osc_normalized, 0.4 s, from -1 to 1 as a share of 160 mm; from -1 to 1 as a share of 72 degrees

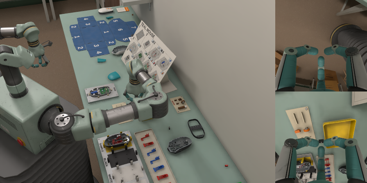R 498 -214 90, 1 0 -100, 27 -96 0, 12, tips 0 -15 132, 14 7 133, -9 5 130. L 369 379 136, 1 0 -100, 28 -96 0, 18, tips 0 17 133, 14 -9 133, -15 -9 132. Base. Camera -338 -817 1175, 59 41 -70, 59 -81 1

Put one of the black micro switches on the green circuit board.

[0.013, 0.014, -0.004, 0.000, 0.000, 0.000, 1.00, 0.000, 0.000, 0.000, 0.000, 0.000, 0.000, 0.000, 0.000, 0.000, 0.013, 0.014, -0.011, 0.000, 0.000, 0.000, 0.74, 0.000, 0.000, 0.000, 0.000, 0.000, 0.000, 0.000, 0.000, 0.000, 0.002, 0.003, 0.000]
